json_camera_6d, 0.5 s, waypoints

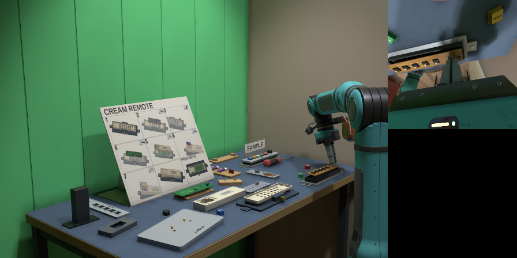R 544 123 1824, 21 98 -5, 67 -11 73, 3. Camera 514, -1 -98 -18
{"arm": {"position": [0.544, 0.123, 1.824], "rotation": [-0.710, 0.186, 0.679, 0.671, -0.111, 0.733], "gripper": 0.003}}

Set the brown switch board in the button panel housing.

{"arm": {"position": [0.545, 0.131, 1.826], "rotation": [-0.706, 0.189, 0.683, 0.672, -0.127, 0.730], "gripper": 0.000}}
